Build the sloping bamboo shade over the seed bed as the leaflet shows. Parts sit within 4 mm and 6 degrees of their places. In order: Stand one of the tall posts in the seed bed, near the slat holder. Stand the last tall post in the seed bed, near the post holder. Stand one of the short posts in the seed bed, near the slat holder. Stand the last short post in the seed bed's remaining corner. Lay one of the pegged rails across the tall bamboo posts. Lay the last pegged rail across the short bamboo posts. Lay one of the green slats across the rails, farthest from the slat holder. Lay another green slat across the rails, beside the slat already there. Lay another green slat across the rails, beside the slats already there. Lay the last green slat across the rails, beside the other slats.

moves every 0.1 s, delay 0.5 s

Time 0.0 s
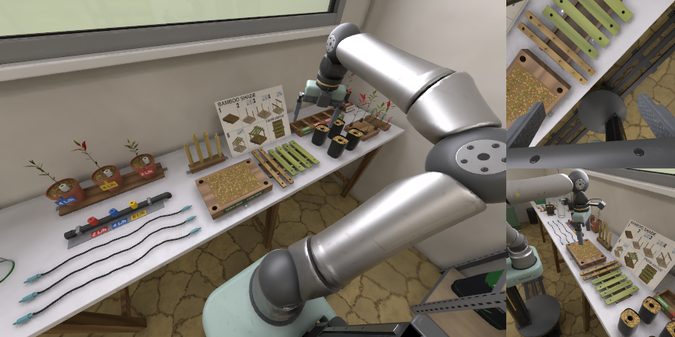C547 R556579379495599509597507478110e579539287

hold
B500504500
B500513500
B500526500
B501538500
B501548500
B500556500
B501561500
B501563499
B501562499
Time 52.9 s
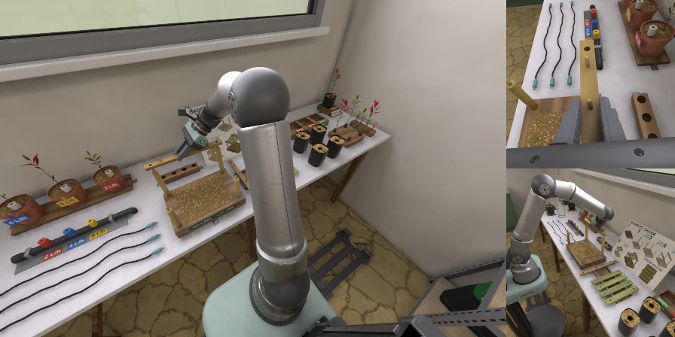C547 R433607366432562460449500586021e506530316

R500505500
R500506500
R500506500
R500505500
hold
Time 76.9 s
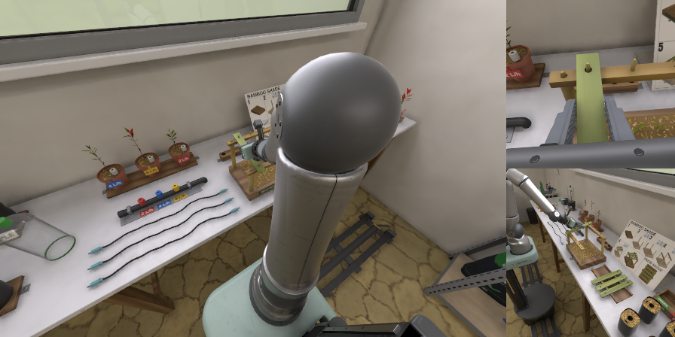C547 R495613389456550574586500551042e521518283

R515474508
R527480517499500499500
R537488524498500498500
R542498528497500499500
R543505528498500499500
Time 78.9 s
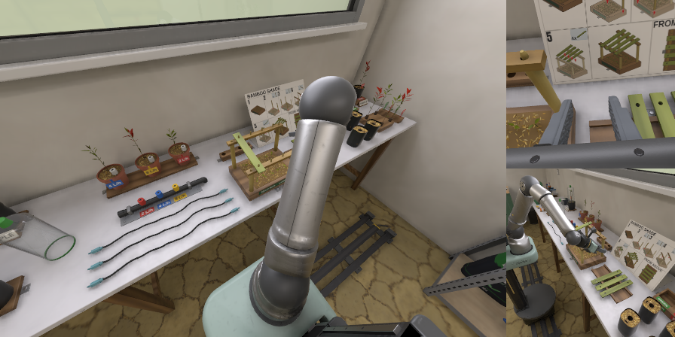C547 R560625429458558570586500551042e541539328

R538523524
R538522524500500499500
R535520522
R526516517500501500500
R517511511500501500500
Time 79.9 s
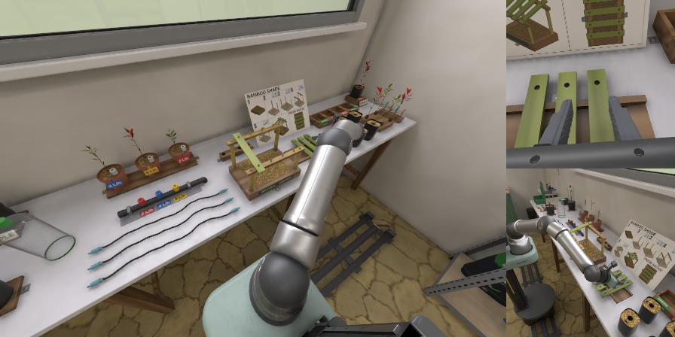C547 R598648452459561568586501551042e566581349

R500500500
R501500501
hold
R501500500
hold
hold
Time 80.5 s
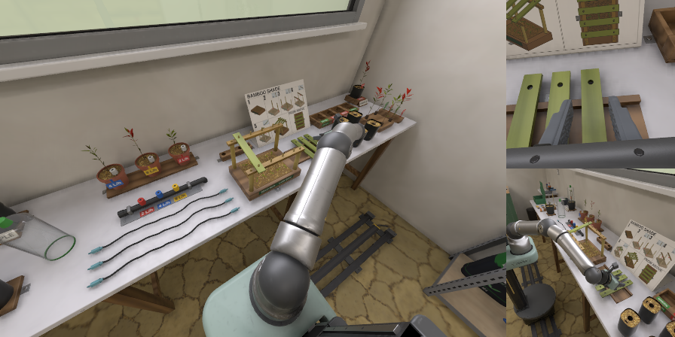C547 R599648453459561568586500551042e566582349

hold
R499506502
R499513503
R498517503
R498517503
R498515503
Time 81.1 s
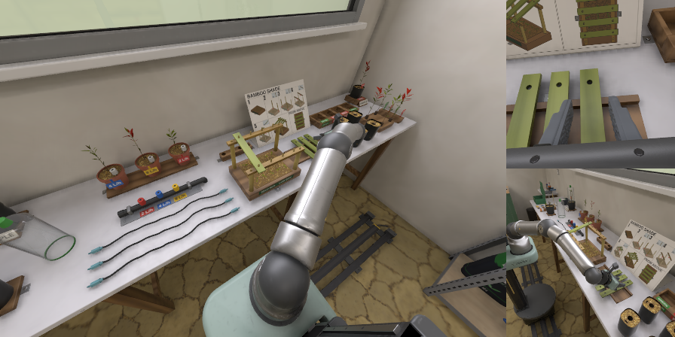C547 R599648453459561568586500551042e566583349

R499513502
R500507501
hold
R500500500
R500500500500500500480
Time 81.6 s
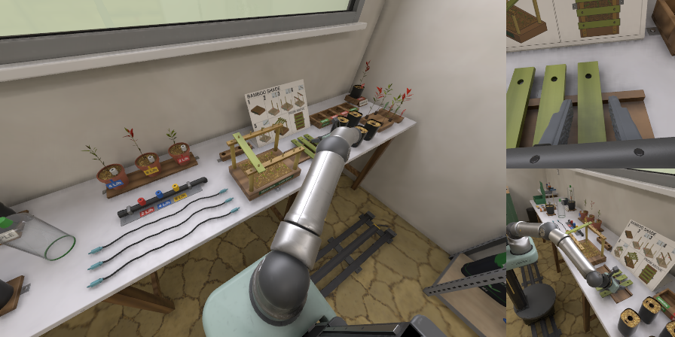C547 R598656454459561568586500551042e567588350

hold
hold
hold
R499499500
R499489500
R499478500
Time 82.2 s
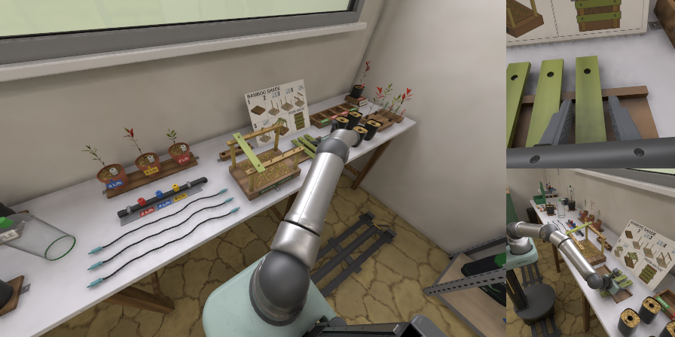C547 R598658455459561568586500551031e567590350

R498470498
R494468495
R484466489501500500500
R474466482502500501500
R467467478502500501500e474448484
R463468476502499502500
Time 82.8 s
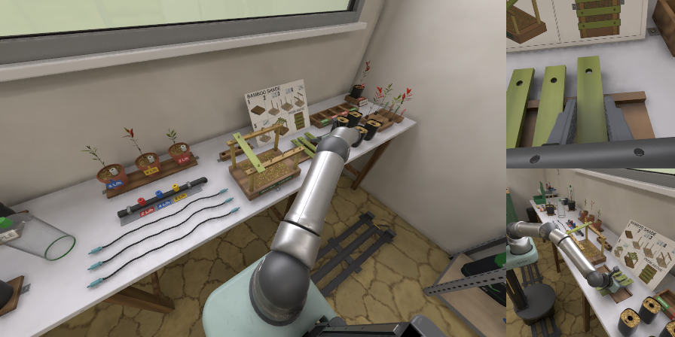C547 R598652455459561568586500551031e566584349

R462469475502499502500
R464469474502500502500
R462469475502500502500
R462469476502499502500
R463470475502499501500
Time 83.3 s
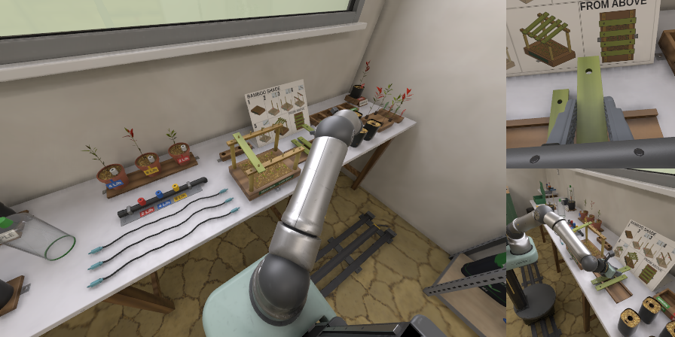C547 R585634446459558570586500551031e555559342

R462471474502500501500
R460473474502500502500
R459477473502499502500
R458482472502499502500
R457485471502500501500
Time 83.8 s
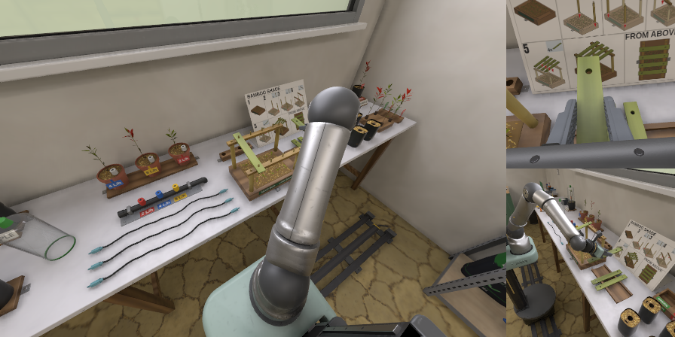C547 R564617433457554573586500551031e542538325

R456489472502500501500
R455492471502499502500
R455495471502499502500
R455497471502500501500
R458500473502500501500
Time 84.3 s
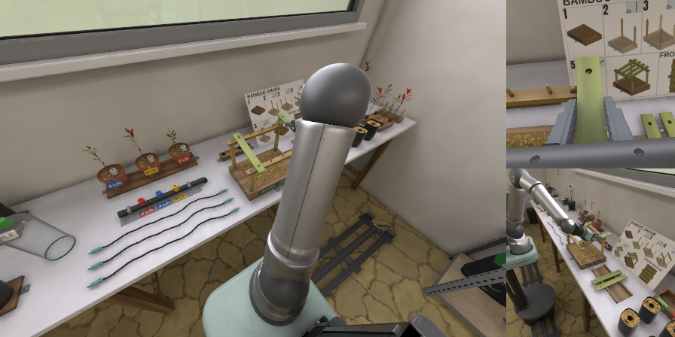C547 R542604418455549575586500551031e531524305

R464504476
R478511485
R490516494
R497512499
R499504500501500500500
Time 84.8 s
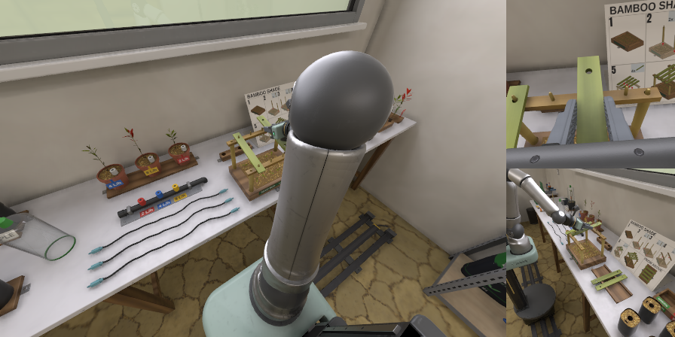C547 R517601402454545577586500551031e524519287

hold
hold
hold
R501502500
R500504500500499501500
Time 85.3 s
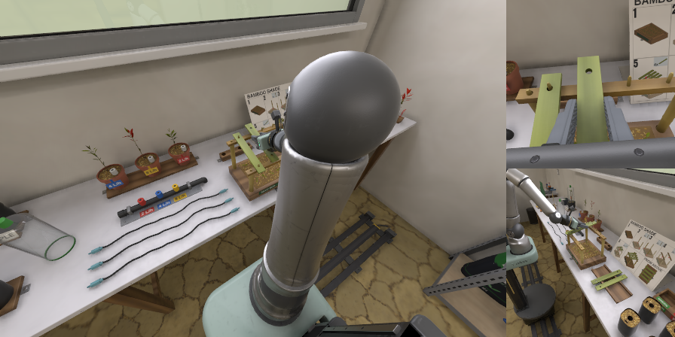C547 R508606397454544577586500551031e523518287

R500505500
R500505500
R500505499
R500505500
R500505500
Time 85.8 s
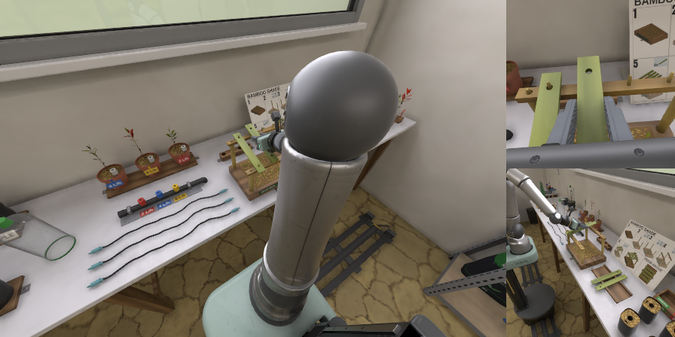C547 R508607397453543577586500552031e523519288

R500505500
R500505500
R500505500
R500505500
R500504500
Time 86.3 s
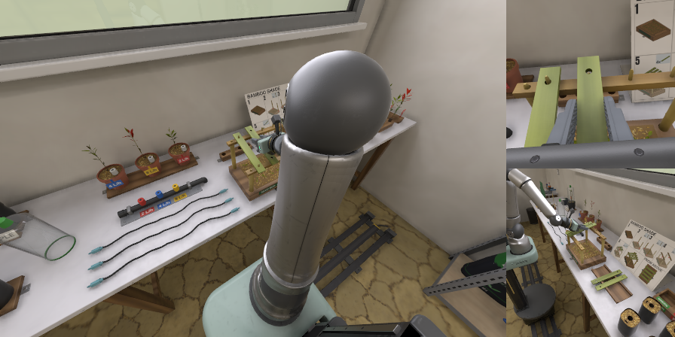C547 R509610397453543577585500552031e523519290

hold
hold
hold
R500501500500500500511
hold
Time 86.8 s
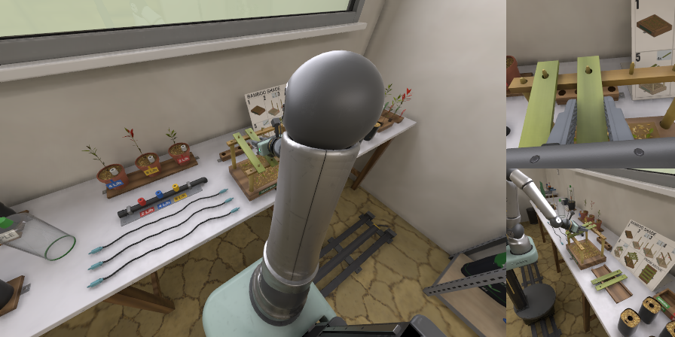C547 R509612397453543577586500552031e524520293

R500500500
hold
R500494500
R501484499
R507477501500500499500
R517477507498501498500
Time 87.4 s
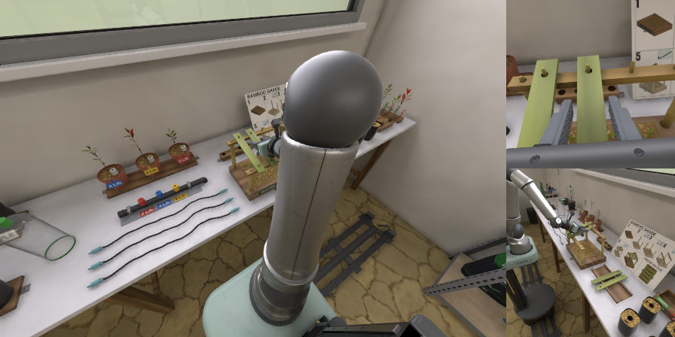C547 R509613397453543577586500552042e524520293

R527485517496500498500
R537497525495500498500
R543508530495500497500
R543513530496500497500
R542518529496501497500
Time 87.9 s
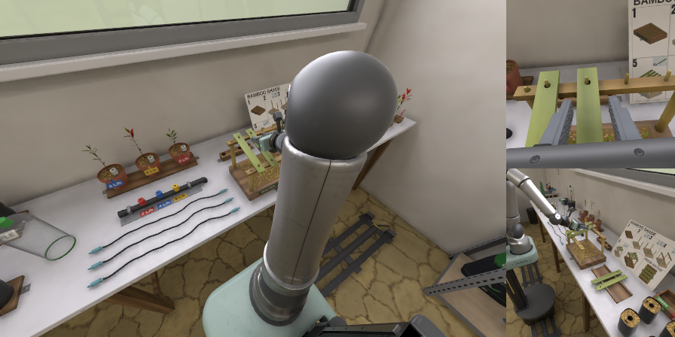C547 R512604398454544577586500551042e524518287

R542524527497501498500
R540527526498500499500
R539529525498500499500
R538529525498501498500
R538529525498501498500
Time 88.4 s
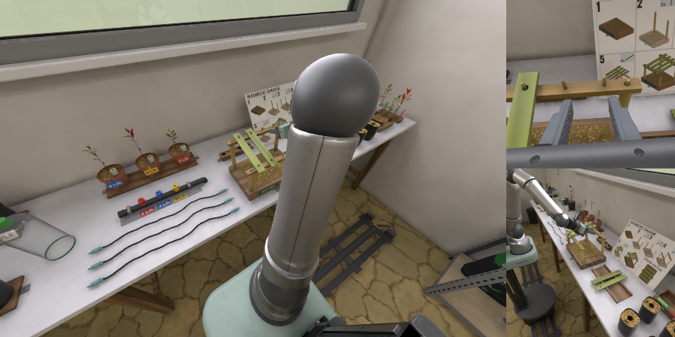C547 R534608413457553572586500551042e529523304

R539530525
R539530525499500499500
R539530524498500499500
R538530524498501498500
R538529524498501498500
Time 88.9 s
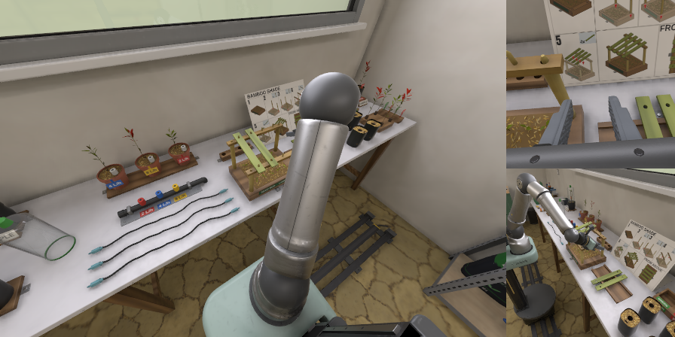C547 R556624427458558570586500551042e539536325

R536527524
R531523520499500499500
R523517514
R513510509
R505504504500501500500
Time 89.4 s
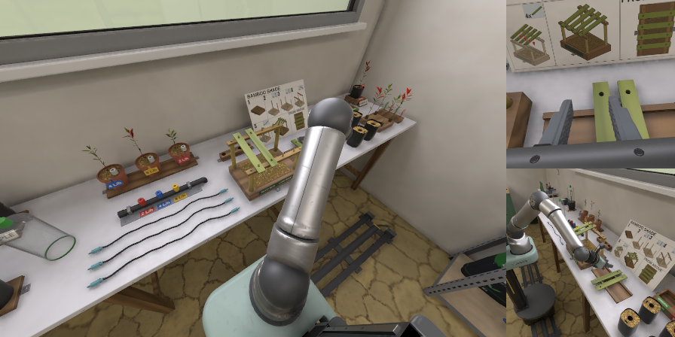C547 R577640440460562568586500551042e552556341

hold
hold
hold
R500506501
R499513502
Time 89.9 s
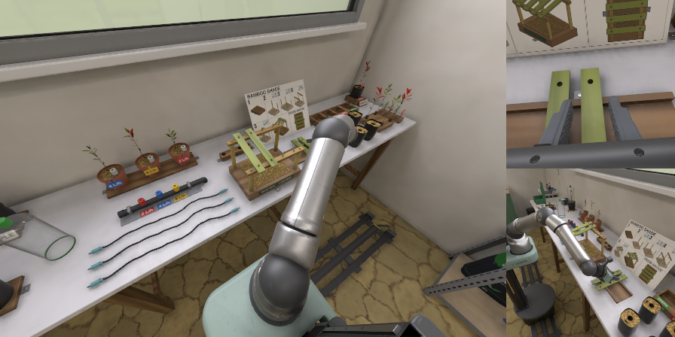C547 R588649447460563567586500551042e559570347

R498517503
R498517503
R498515502
R499513502
R499507501
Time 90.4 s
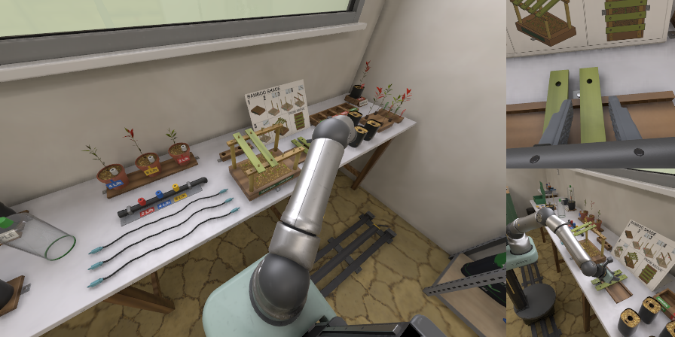C547 R588651447460563567586500551042e559571347

R500503500
hold
R500500500500500500480
hold
hold
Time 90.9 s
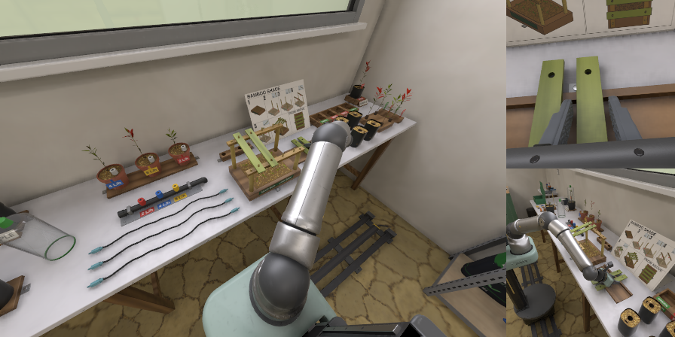C547 R587658448460563567586500551042e560576349

hold
R500498500
R500489500
R500479500
R498471499
R494467496
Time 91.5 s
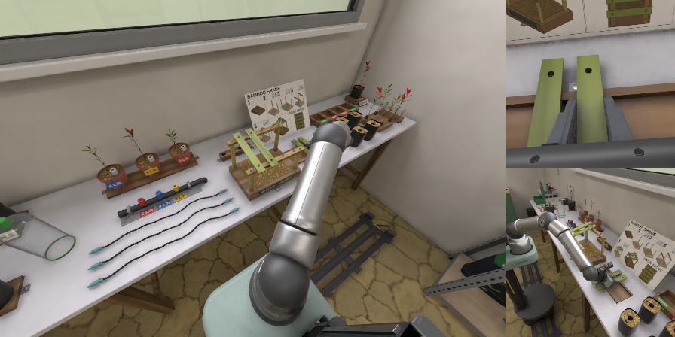C547 R587658448460563567586500551031e560576349

R485464490501500500500
R476464484501500501500
R470464480502499501500
R467465478502499501500e476461477
R466464477502500502500
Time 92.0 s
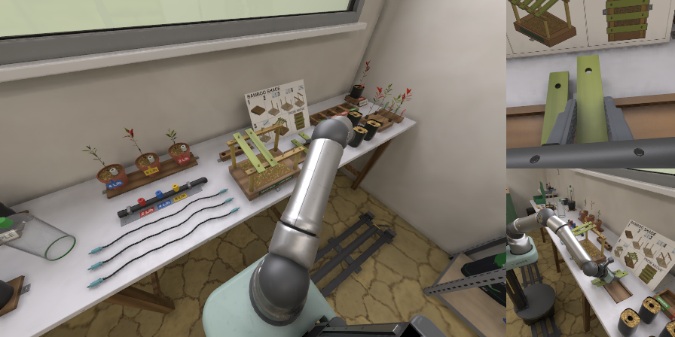C547 R586647447460563567586500551031e558568346

R465464478502500502500
R466465478
R465465477502499501500
R465466476502499502500
R465468476502500502500
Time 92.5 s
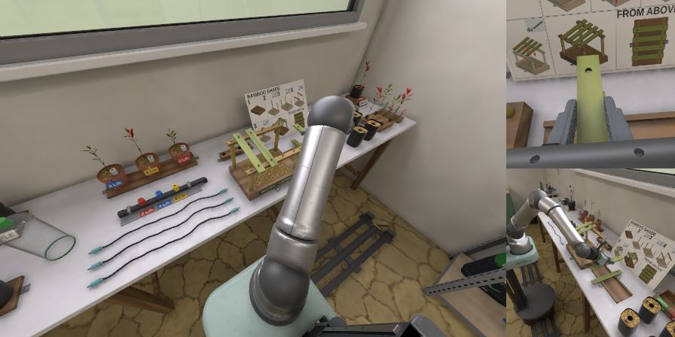C547 R570627437459559570586500551031e546546334

R462473475503500502500
R460478472504500502500
R458485470504499503500
R457491470504499503500
R460498473504500503500
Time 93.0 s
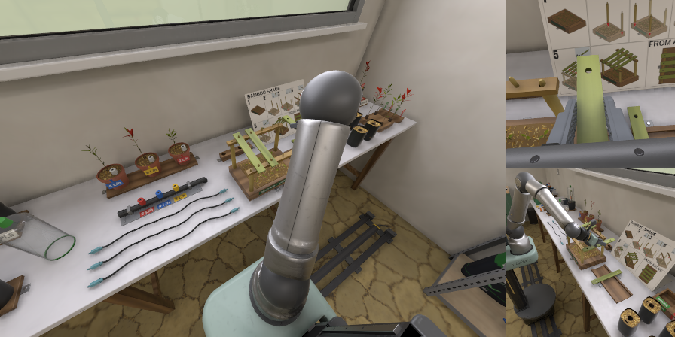C547 R550608424458555572586500551031e535530316

R465504476503500502500
R478511484502500501500
R490515493
R498512499
hold
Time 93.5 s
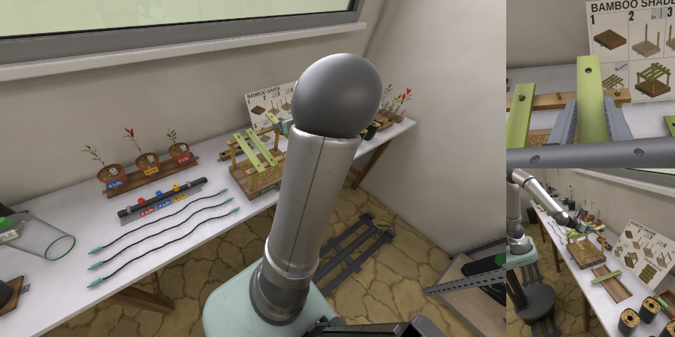C547 R527601409455547576586500551031e527521296

hold
R500500500
hold
R500502500
R500505500
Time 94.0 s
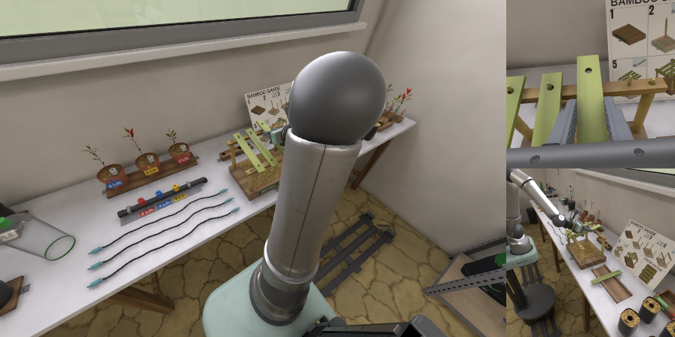C547 R521606405455545577586500551031e526520295

R500506500
R500505500
R500505500
R500505500500499500500
R500505500
R500505500
R500505500
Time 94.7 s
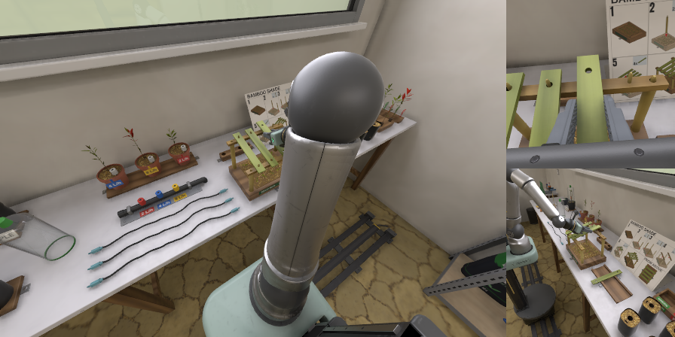C547 R521608405455545577586500551031e526521296

R500505500
R500505500
R500504500
R500502500
hold
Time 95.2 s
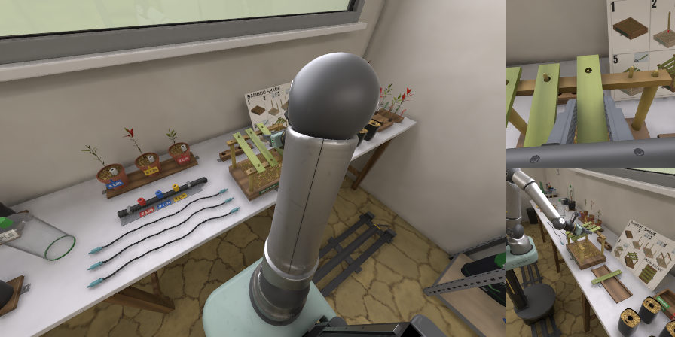C547 R521611405454545577586500552031e526521299

hold
R500501500500500500511
hold
hold
hold
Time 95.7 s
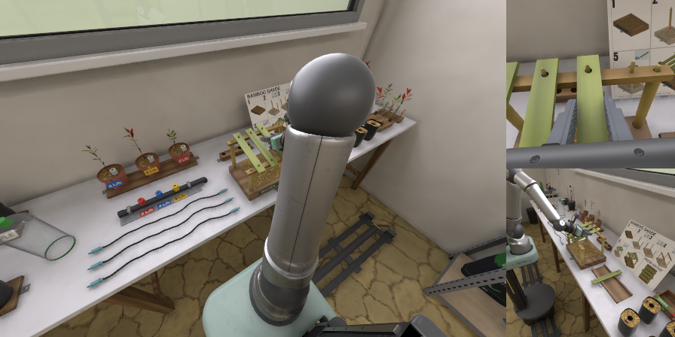C547 R521612405454545577586500552031e527522300

R500495500
R501484499
R506477501
R516477507498500499500
R526485516496500498500
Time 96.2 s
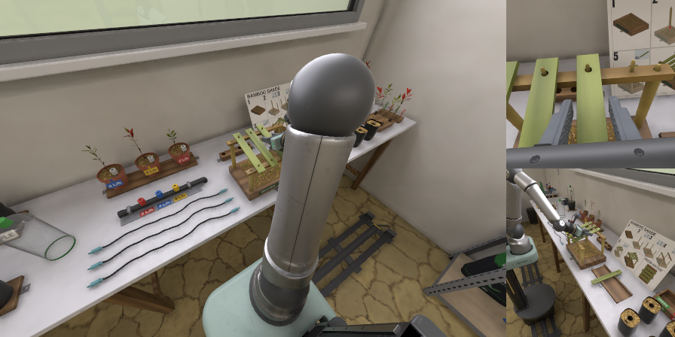C547 R521613405454545577586500552042e527522300

R536498524494500497500
R542512530494500496500
R542522530495501496500
R538529526496501497500
R535534523497500498500
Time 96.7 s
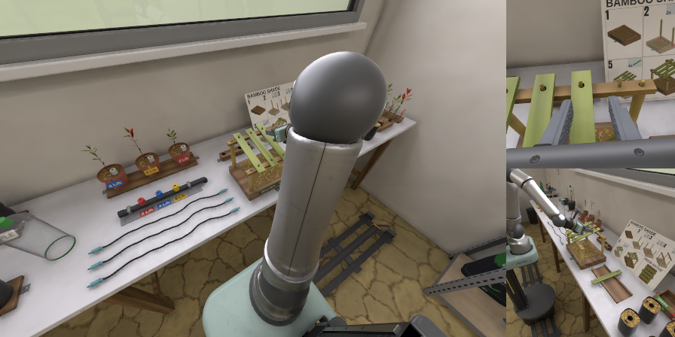C547 R528603408455548575586500552042e527521297

R533538522497500499500
R533539522498501499500
R533539522498501498500
R533539521498500498500
R532539521498500498500
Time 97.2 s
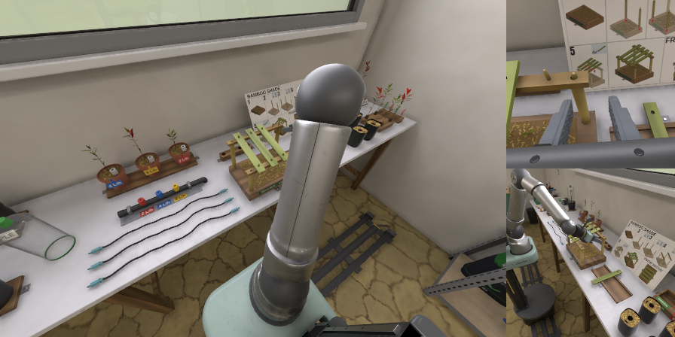C547 R549615422458557570586500552042e535531318

R530537520498500498500
R526532518498501499500
R519524513499501499500
R512514508499500499500
R505506503
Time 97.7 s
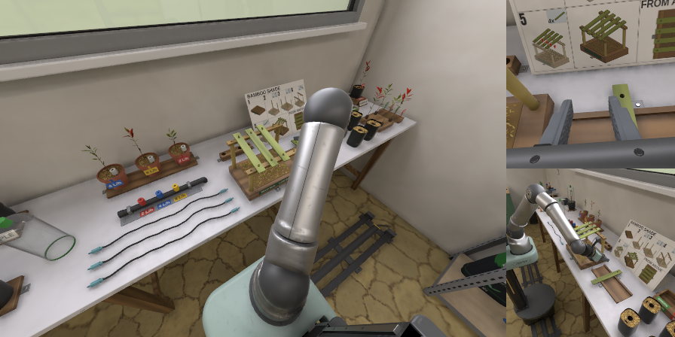C547 R568637434459562567586500552042e546548336

hold
hold
hold
R499506501
R499512502
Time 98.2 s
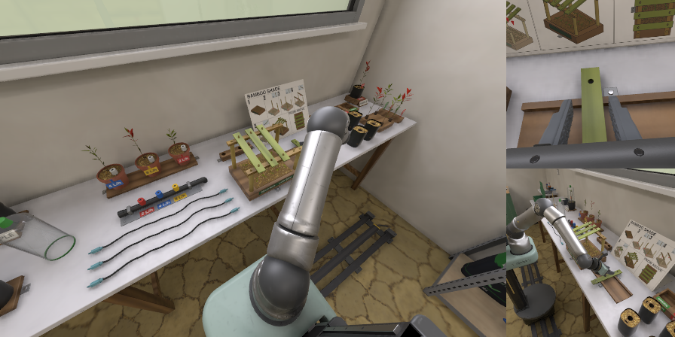C547 R577648440460564566586500551042e552560344

R499516503
R498516503
R498516503
R499513502
R500507501
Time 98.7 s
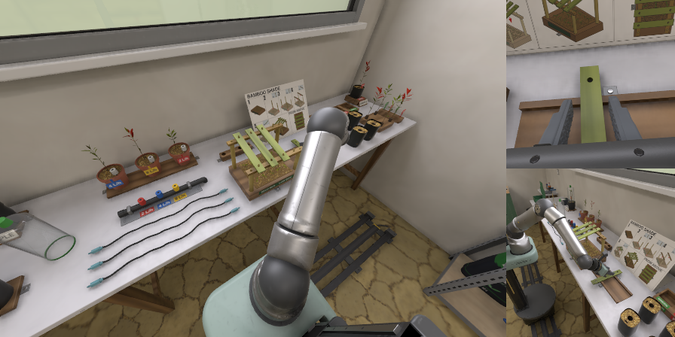C547 R577651440461564566586500551042e552562345

hold
hold
R500500500500501500480
hold
hold
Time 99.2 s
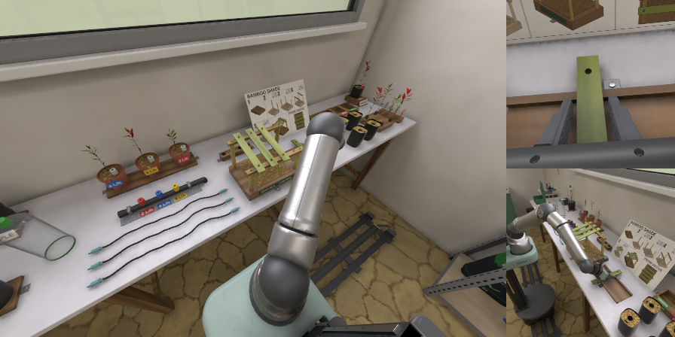C547 R576658442461564566586500551042e554566347

hold
R500498500
R500489500
R499479500
R498471498
R495466496501499500500
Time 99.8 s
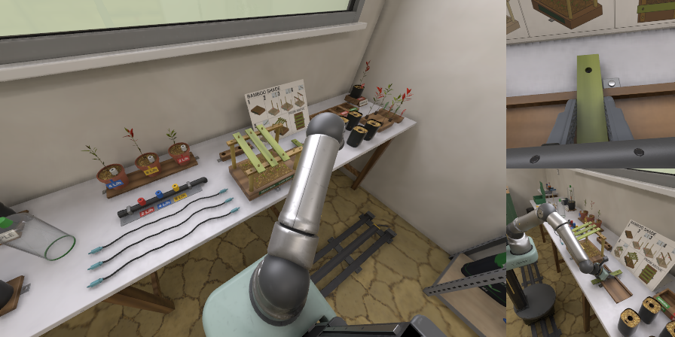C547 R576658442461564566586500551031e554566347

R488462492
R481460487501500501500
R475458483502500502500
R472458481503500502500
R471459480503500502500
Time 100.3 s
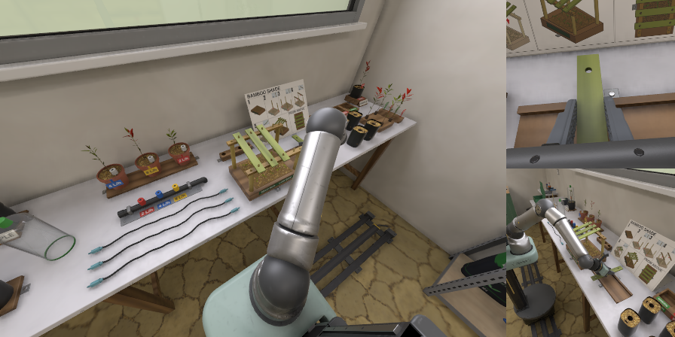C547 R575646441461564566586500551031e551559343

R471458480502499502500
R471458480502499502500
R471459480503500502500
R468463477504500502500
R466470475504499503500
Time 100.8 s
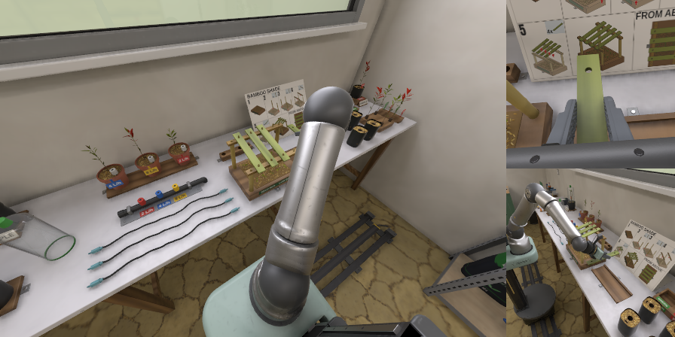C547 R561624432460560569586500550031e542540329

R465482473506499504500
R468496475507500504500
R478508483504500503500
R490515493
R498512499
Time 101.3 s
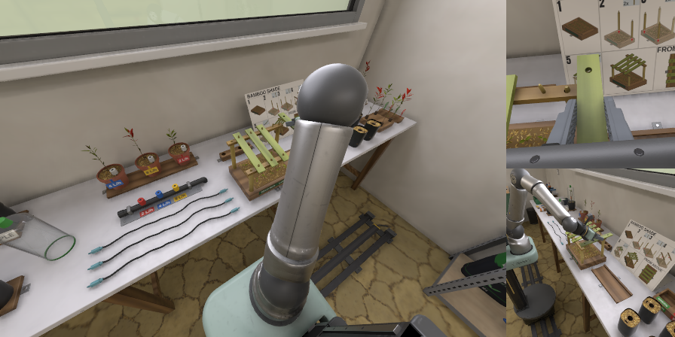C547 R544603420457553573586500551031e532526309

R500504499501500500500
hold
hold
R500501501
R500503500
